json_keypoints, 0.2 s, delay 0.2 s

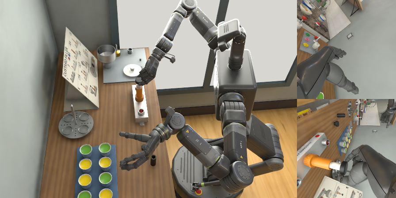R 483 -5 186, 72 16 -67, -21 98 1, 28, tips 15 17 124, 15 75 125, 7 45 63, -10 43 56, -22 42 51. L 475 559 399, 98 19 2, 19 -98 3, 96, tips 15 12 123, 21 -106 124, 4 -106 125, -13 -107 122, -28 -104 102. Base. Camera 342 1149 1302, 6 -68 -73, -99 -10 1
{"right": {"points": [396.3, -24.4, 266.7, 487.9, -29.0, 185.7, 478.0, 18.1, 186.1], "thumb": [15.0, 16.6, 124.4], "index": [14.8, 74.7, 125.2], "middle": [6.6, 44.7, 63.2], "ring": [-10.2, 42.5, 56.2], "little": [-22.0, 41.8, 50.9]}, "left": {"points": [357.6, 536.9, 397.1, 486.2, 502.2, 401.0, 464.7, 616.2, 397.9], "thumb": [15.1, 12.0, 123.1], "index": [21.1, -105.7, 124.2], "middle": [4.0, -106.2, 125.3], "ring": [-12.5, -106.9, 121.5], "little": [-28.1, -104.4, 102.2]}, "base": [0.0, 0.0, 0.000]}

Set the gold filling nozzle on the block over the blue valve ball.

{"right": {"points": [399.4, -29.6, 296.9, 490.2, -39.4, 214.3, 480.2, 15.1, 215.4], "thumb": [15.1, 11.7, 124.4], "index": [14.8, 81.5, 125.2], "middle": [6.6, 43.7, 73.7], "ring": [-10.1, 40.2, 61.9], "little": [-21.0, 39.6, 58.4]}, "left": {"points": [357.6, 536.9, 397.3, 486.2, 502.2, 401.0, 464.7, 616.2, 397.9], "thumb": [15.0, 11.9, 123.1]}, "base": [-0.1, 0.0, 0.000]}
